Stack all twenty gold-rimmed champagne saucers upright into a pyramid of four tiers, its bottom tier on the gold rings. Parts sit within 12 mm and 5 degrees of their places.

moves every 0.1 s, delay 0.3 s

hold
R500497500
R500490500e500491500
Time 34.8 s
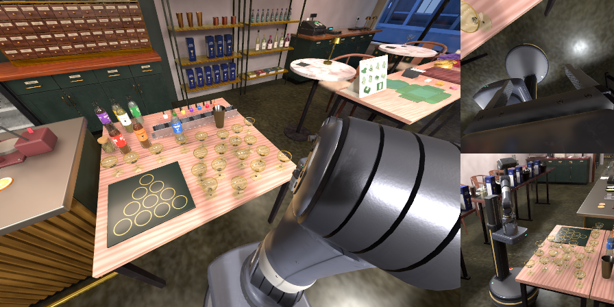C545 R568620331500600500596500526110e526527266 E484545

R500484500e500482501
R500483500e501481501
R500489500e501487501
hold
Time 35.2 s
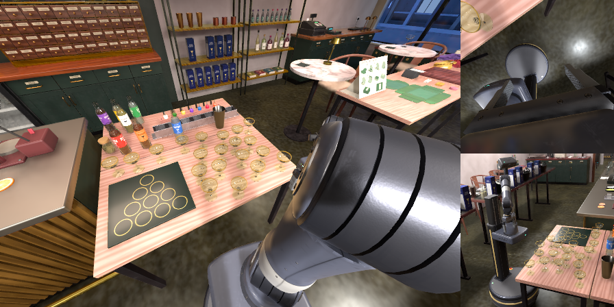C545 R568620331500600500596500526110e525528266 E484545

hold
hold
hold
hold
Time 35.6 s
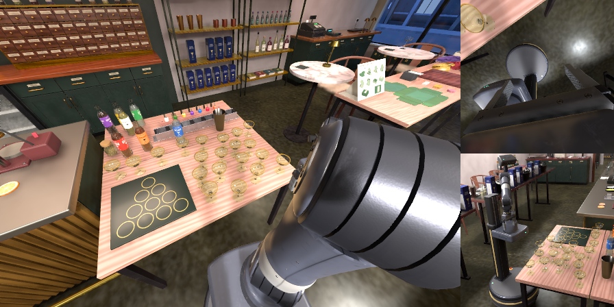C545 R568621331500600500596500526110e526527266 E484545

B502504502
B506514506
B511526511
B516537516
B520546520
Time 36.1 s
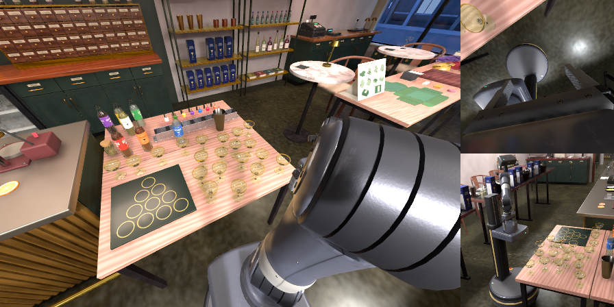C545 R568621331500600500596500526110e525527266 E484545

B522552523
B524557525
B525559526
B525558526
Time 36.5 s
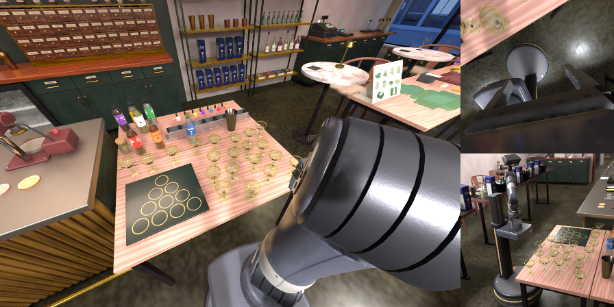C545 R568621331500600500596500526110e525527266 E484545

B523554524
B521548521
B518542519
B514533515
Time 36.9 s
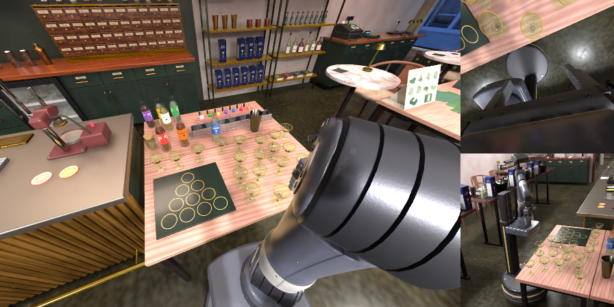C545 R568621331500600500596500526110e526527266 E484545

B509522510
B504510504
hold
hold
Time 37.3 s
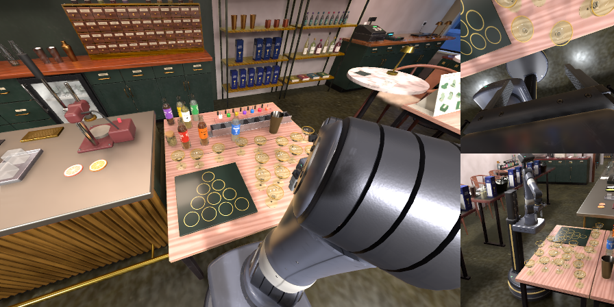C545 R568621331501600500596499526110e526527266 E484545

hold
hold
hold
E510504
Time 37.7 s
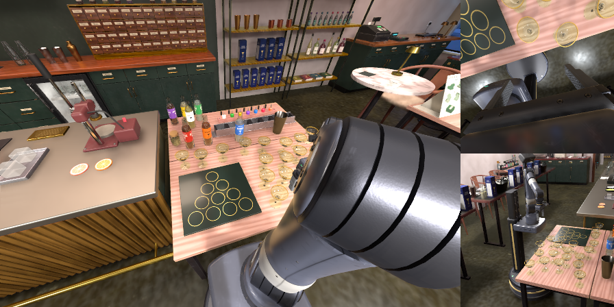C545 R568621331500600500596500526110e525527266 E484545

E527510
E539514
E534512
hold
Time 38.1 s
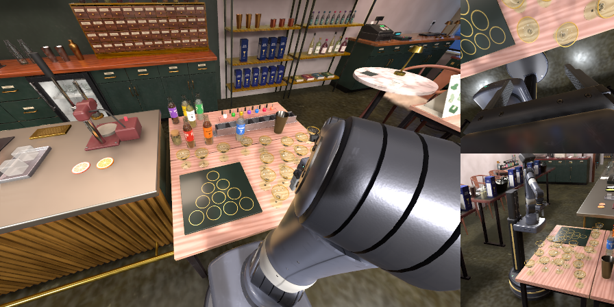C545 R570620329500600500597500524110e526527266 E485545

hold
hold
hold
hold
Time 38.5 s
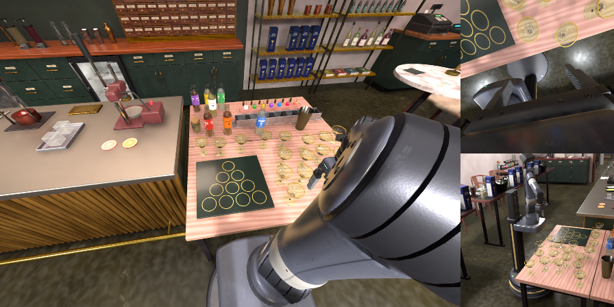C548 R583619320500600500599500511110e531526262 E493548

hold
R495502505500500500488
R489504512
R482507519
R476509526
R471511532501499500500
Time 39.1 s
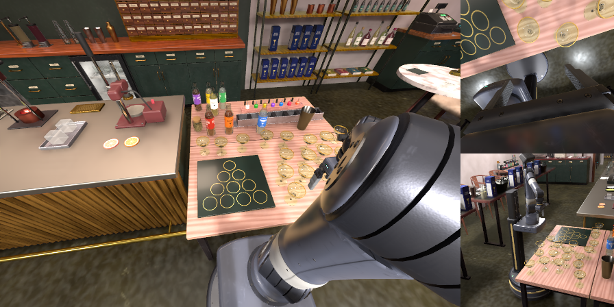C548 R582620320500600500599500511110e531526262 E493548

R467512536502498501500
R464513538502497501500
R465513538
R465513538502498501500
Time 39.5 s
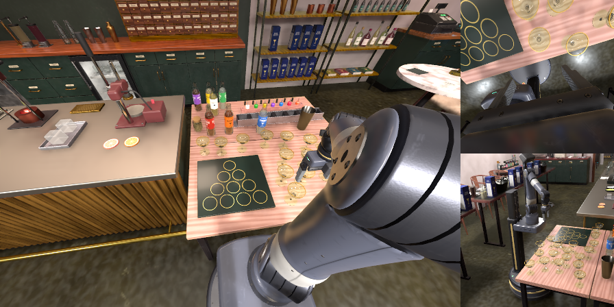C548 R573624331501600500599499511098e534526266 E493548

R465513538502498501500
R465513539502498501500
R466513539502497501500
R465513539502497501500
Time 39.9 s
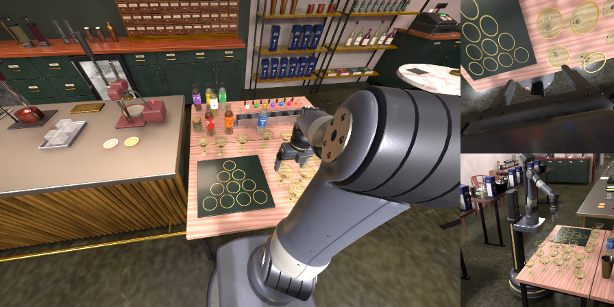C548 R557629348500600502599500515098e536527277 E493548

R465513539502498501500
R466512538502498501500
R465513538502498501500
R465513538502497501500
